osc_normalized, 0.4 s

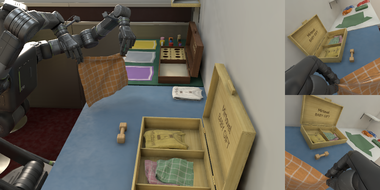R 385 28 1084, 24 5 -97, 60 -79 11, 0, tips 15 40 125, 25 48 125, 6 46 125, -10 43 56, -22 42 51. L 574 159 1084, -15 -22 -96, -54 84 -10, 0, tips 13 -38 125, 24 -49 125, 7 -51 126, -10 -43 56, -22 -42 51. Base. Camera 796 -1199 1561, -8 88 -47, 100 8 -1

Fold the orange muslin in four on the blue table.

[0.000, -0.006, -0.001, -0.005, 0.003, -0.001, 0.99, 0.000, 0.000, 0.000, 0.000, 0.000, 0.000, 0.000, 0.000, 0.000, 0.000, 0.000, 0.000, 0.000, 0.000, 0.000, 0.002, -0.001, -0.004, 0.000, 0.000, 0.000, 1.00, 0.000, 0.000, 0.000, 0.000, 0.000, 0.000, 0.000, 0.000, 0.000, 0.000, 0.000, 0.000, 0.000, 0.000, 0.000, 0.000, 0.000, 0.000]
